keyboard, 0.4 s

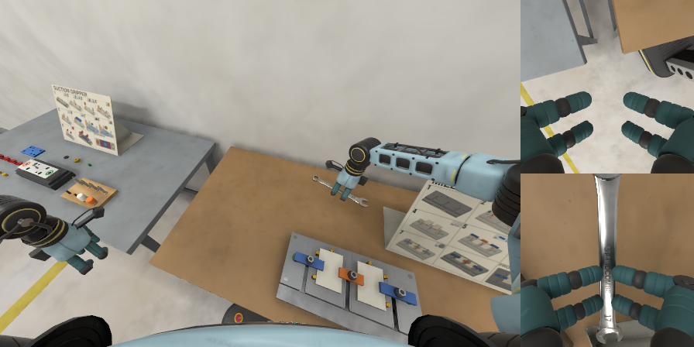R 314 575 386, 0 100 0, 60 0 80, 7, tips 18 -11 108, 19 12 108, -19 12 108, -19 -12 109. L -450 506 141, -1 100 0, 82 1 -58, 29, tips 19 23 109, 19 -23 109, -19 -23 109, -19 23 109. Base. Head 0 50. Camera 668, 0 76 64, 100 0 0

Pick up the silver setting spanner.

R> s1 x7 L> s1 B -73 34 -12.3
